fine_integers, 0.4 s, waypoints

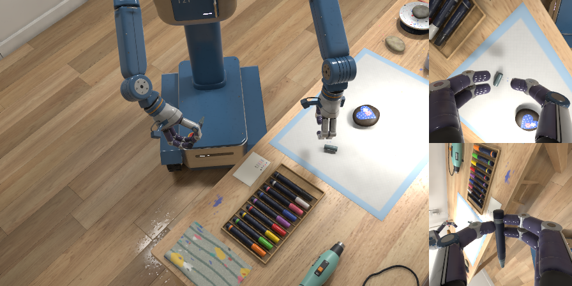R 686 -26 891, 33 58 -75, -17 -74 -65, 10, tips 0 -15 129, 12 11 130, -12 12 130. L 646 360 849, 11 -11 -99, -99 -2 -11, 30, tips 0 24 130, 12 -23 130, -12 -23 130. Camera 1429 87 1984, -56 -4 -83, 5 100 -8
68552,-2559,89131,-24149,3575,-3340,993,0,-1545,12870,1151,1148,13016,-1152,1167,13024,64579,36029,84914,-22263,22012,-2396,3033,0,2439,12972,1152,-2302,13042,-1152,-2307,13041

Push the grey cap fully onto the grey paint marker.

68557,-2594,89154,-24148,3577,-3341,0,0,-334,12208,1152,154,12452,-1151,101,12495,64667,39708,80782,-17290,23583,-1082,3031,0,2477,12937,1151,-2371,13065,-1151,-2329,13014
